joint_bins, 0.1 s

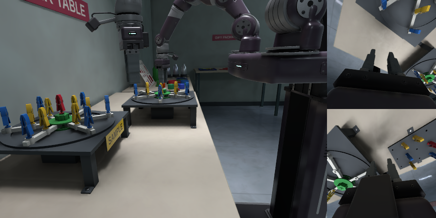R joints 26 33 29 82 1 36 -5, 447 -378 146, 0 1 -100, -38 -93 -1, 34. L joints 6 5 62 58 0 56 -164, 474 233 234, -1 0 -100, 37 -93 0, 36. Torso joints 729. Base. Camera 347 750 291, 9 -96 -27, -100 -8 -3

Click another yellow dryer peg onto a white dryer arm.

139 137 125 119 129 131 105 91 128 128 128 128 128 128 128 99 128 128 128 128
